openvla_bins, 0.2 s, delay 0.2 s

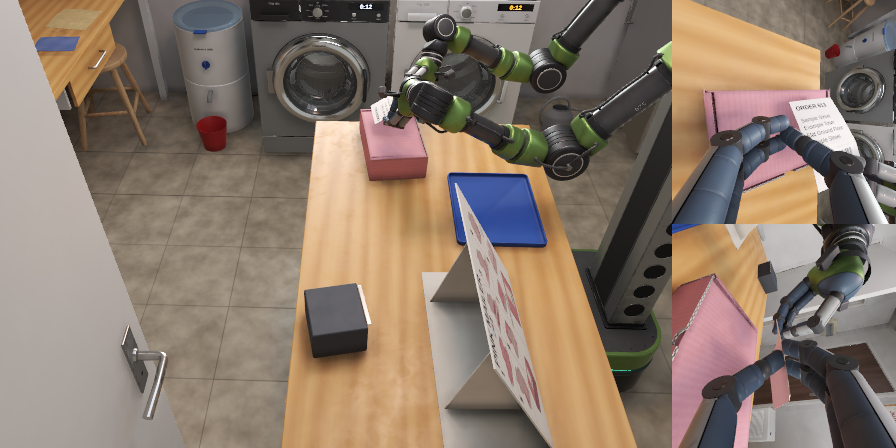R 189 -335 1596, -49 68 -55, -19 -70 -69, 0, tips 0 -6 144, 12 5 146, -12 5 146. L 140 -271 1542, -34 26 90, 10 -95 31, 0, tips 0 5 144, 12 -4 146, -12 -4 146. Base. Camera 1025, 0 -72 -69

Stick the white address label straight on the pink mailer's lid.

124 136 135 120 139 121 0 128 127 129 128 128 128 128 128 128 128 128 128 128 128 128 0 128 128 128 128 128 128 128 128 128 128 128 128
